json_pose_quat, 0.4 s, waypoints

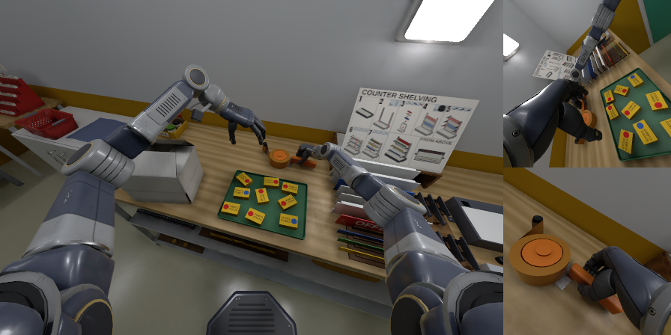R 747 -250 35, 13 29 -95, 99 -6 11, 22, tips 15 27 125, 21 67 126, 4 60 126, -12 58 122, -28 61 109. L 578 16 294, 6 -16 -99, 14 98 -15, 83, tips 15 2 125, 21 -96 125, 4 -96 125, -12 -96 121, -27 -97 106. Base. Head 0 47. Camera 115 -1 665, 67 0 -74, 0 -100 0
{"right": {"position": [0.747, -0.250, 0.035], "rotation": [0.060, -0.714, -0.682, -0.146], "gripper": 0.022, "thumb": [0.015, 0.027, 0.125], "index": [0.021, 0.067, 0.126], "middle": [0.004, 0.060, 0.126], "ring": [-0.012, 0.058, 0.122], "little": [-0.028, 0.061, 0.109]}, "left": {"position": [0.578, 0.016, 0.294], "rotation": [0.035, 0.066, 0.994, -0.077], "gripper": 0.083, "thumb": [0.015, 0.002, 0.125], "index": [0.021, -0.096, 0.125], "middle": [0.004, -0.096, 0.125], "ring": [-0.012, -0.096, 0.121], "little": [-0.027, -0.097, 0.106]}, "base": [0.000, 0.000, 0.000], "head": [0.001, 0.828]}

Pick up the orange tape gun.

{"right": {"position": [0.748, -0.251, 0.034], "rotation": [0.060, -0.709, -0.687, -0.143], "gripper": 0.004, "thumb": [0.016, 0.044, 0.120], "index": [0.021, 0.059, 0.123], "middle": [0.004, 0.057, 0.124], "ring": [-0.012, 0.057, 0.122]}, "left": {"position": [0.578, 0.015, 0.294], "rotation": [0.035, 0.063, 0.994, -0.076], "gripper": 0.082, "ring": [-0.013, -0.095, 0.122], "little": [-0.027, -0.097, 0.107]}, "head": [0.007, 0.831]}
